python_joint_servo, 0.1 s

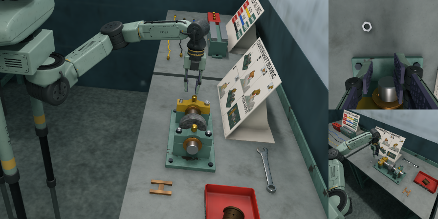R joints -66 104 77 85 -103 -103 68, 738 203 978, 1 0 -100, 100 -1 1, 30. Torso joints 618. Base. Camera 683 -1016 1651, -3 84 -55, 99 8 6
arm.servo_j([-1.145, 1.814, 1.348, 1.475, -1.797, -1.802, 1.194])
arm.gripper.move(0.030)
torso.move(0.618)
base.move(0.000, 0.000, 0.000)

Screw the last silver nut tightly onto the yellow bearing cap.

arm.servo_j([-1.257, 1.770, 1.393, 1.546, -1.773, -1.753, 0.982])
torso.move(0.619)
